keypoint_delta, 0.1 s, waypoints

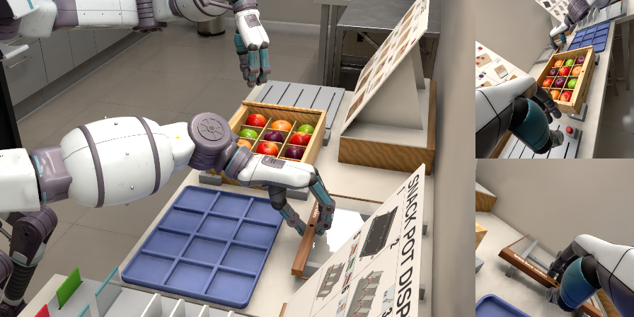R 131 618 818, 40 90 -18, 86 -43 -25, 16, tips 21 38 153, 34 74 155, 9 74 155. L 29 539 1358, 0 100 0, -45 0 89, 23, tips 21 -36 153, 34 -80 155, 9 -80 154. Base. Camera 1459, -1 50 86, 100 1 0

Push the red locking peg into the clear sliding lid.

R501503499510495497485508505t504533487i497481493m499483492 L501501499502499496498499504t500500500i500500500m500500500 B501500500
